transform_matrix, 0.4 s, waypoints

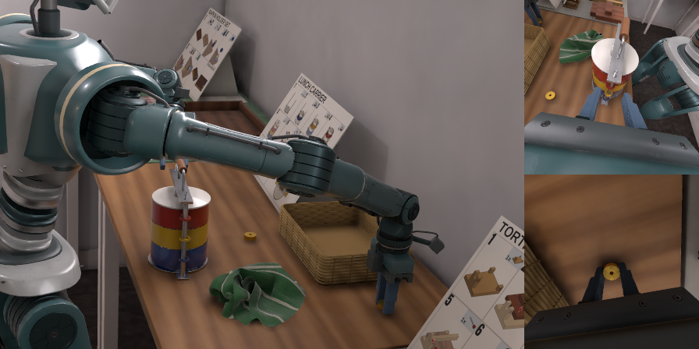R 561 -383 868, 0 0 -100, -37 -93 0, 27. L 355 104 1028, -30 -70 -64, -92 40 0, 38. Base. Camera -531 -1379 1668, 57 74 -35, 81 -58 8
right matrix: 0.931 -0.366 0.002 0.561 -0.366 -0.931 -0.003 -0.383 0.003 0.002 -1.000 0.868; gripper: 0.027
left matrix: -0.257 -0.917 -0.304 0.355 -0.590 0.398 -0.703 0.104 0.766 -0.002 -0.643 1.028; gripper: 0.038
base: 0.000 0.000 0.000

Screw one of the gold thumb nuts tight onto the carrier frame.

right matrix: 0.995 0.098 0.011 0.494 0.098 -0.995 -0.001 -0.309 0.011 0.002 -1.000 0.948; gripper: 0.014
left matrix: -0.258 -0.917 -0.303 0.355 -0.590 0.398 -0.703 0.104 0.765 -0.002 -0.644 1.028
